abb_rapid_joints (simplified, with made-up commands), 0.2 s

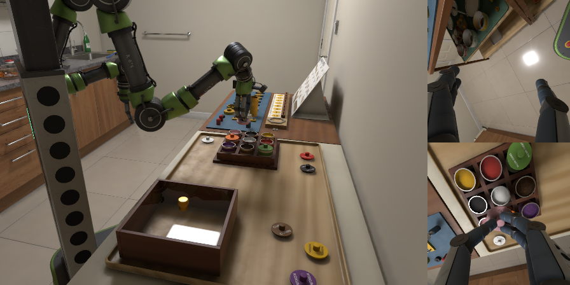R joints 23 7 121 30 -98 142, 490 -340 150, 0 -1 -100, -89 -46 0, 3, tips 0 -10 145, 12 10 147, -12 9 146. L joints -1 -35 139 0 -109 1, 308 218 56, 57 0 -82, -82 0 -57, 126, tips 0 75 145, 12 -74 147, -12 -74 147. Torso joints 642. Base. Camera -215 -1165 510, 52 76 -40, 82 -57 1
T_ROB_R: MoveAbsJ [23.3,6.8,120.6,29.6,-97.9,141.5], v10, fine, tool0;
T_ROB_R: g_MoveTo 2.9;
T_ROB_R: Set_thumb [0.0,-10.4,145.0];
T_ROB_R: Set_index [11.5,10.2,146.9];
T_ROB_R: Set_middle [-11.5,9.0,145.9];
T_ROB_L: MoveAbsJ [-0.8,-34.7,138.7,0.0,-109.4,0.7], v10, fine, tool0;
T_ROB_L: g_MoveTo 126.1;
T_ROB_L: Set_thumb [0.0,75.2,145.4];
T_ROB_L: Set_index [11.5,-74.1,146.5];
T_ROB_L: Set_middle [-11.5,-74.1,146.5];
Set_torso [642.3];
Set_base [0.0,0.0,0.0];

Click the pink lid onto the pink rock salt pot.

T_ROB_R: MoveAbsJ [14.6,5.3,122.7,25.3,-95.3,148.1], v300, fine, tool0;
T_ROB_R: g_MoveTo 0.0;
T_ROB_R: Set_thumb [0.0,-2.9,141.2];
T_ROB_R: Set_index [11.5,2.3,143.9];
T_ROB_R: Set_middle [-11.5,3.7,143.6];
Set_base [0.0,-0.1,0.0];
